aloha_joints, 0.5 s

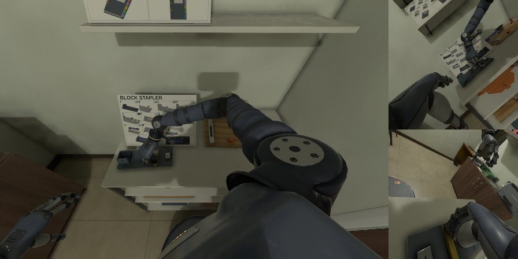R joints 66 37 -94 85 107 -49 -65, 492 -95 843, 0 -1 -100, -13 99 -1, 3, tips 7 40 120, 23 63 125, 6 55 122, -10 40 58, -21 40 52. L joints 107 81 -145 124 -129 -5 -163, 426 225 956, 27 -32 -91, -58 69 -42, 96, tips 15 12 123, 21 -106 124, 4 -106 125, -13 -107 122, -28 -104 102. Torso joints 759. Base. Head -41 49. Camera 112 -50 1467, 49 -42 -76, -65 -76 0
[1.871, 1.409, -2.538, 2.163, -2.257, -0.090, -2.849, 1.00, 0.015, 0.012, 0.123, 0.021, -0.106, 0.124, 0.004, -0.106, 0.125, -0.013, -0.107, 0.122, -0.028, -0.104, 0.102, 1.158, 0.651, -1.636, 1.478, 1.868, -0.859, -1.134, 0.03, 0.007, 0.040, 0.120, 0.023, 0.063, 0.125, 0.006, 0.055, 0.122, -0.010, 0.040, 0.058, -0.021, 0.040, 0.052, 0.759, 0.000, 0.000, 0.000, -0.707, 0.862]

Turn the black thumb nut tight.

[1.852, 1.416, -2.520, 2.167, -2.251, -0.086, -2.862, 1.00, 0.015, 0.012, 0.123, 0.021, -0.106, 0.124, 0.004, -0.106, 0.125, -0.013, -0.107, 0.122, -0.028, -0.104, 0.102, 1.194, 0.716, -1.726, 1.599, 1.756, -0.663, -0.826, 0.04, 0.015, 0.037, 0.123, 0.023, 0.058, 0.124, 0.006, 0.056, 0.124, -0.010, 0.043, 0.056, -0.021, 0.041, 0.051, 0.761, 0.000, 0.000, -0.001, -0.706, 0.862]
